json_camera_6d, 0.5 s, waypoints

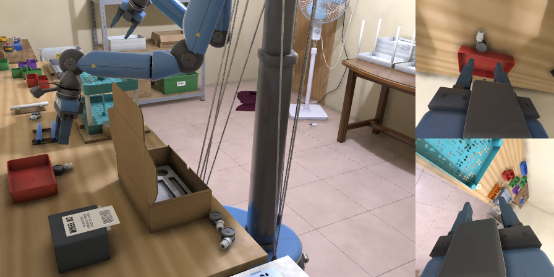R -358 -445 1620, -59 56 58, -77 -60 -22, 60. L -431 -6 1165, -25 92 29, 48 38 -79, 46. Base. Camera 617, 2 -91 -42
{"right": {"position": [-0.358, -0.445, 1.620], "rotation": [-0.223, 0.576, -0.786, -0.773, -0.596, -0.217], "gripper": 0.060}, "left": {"position": [-0.431, -0.006, 1.165], "rotation": [0.840, 0.055, 0.539, 0.482, 0.378, -0.790], "gripper": 0.046}, "base": [0.000, 0.000, 0.000]}

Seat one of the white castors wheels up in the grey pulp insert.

{"right": {"position": [-0.358, -0.445, 1.620], "rotation": [-0.223, 0.576, -0.786, -0.773, -0.596, -0.217], "gripper": 0.060}, "left": {"position": [-0.457, 0.091, 1.211], "rotation": [0.855, 0.060, 0.515, 0.458, 0.380, -0.804], "gripper": 0.046}, "base": [0.000, 0.000, 0.000]}
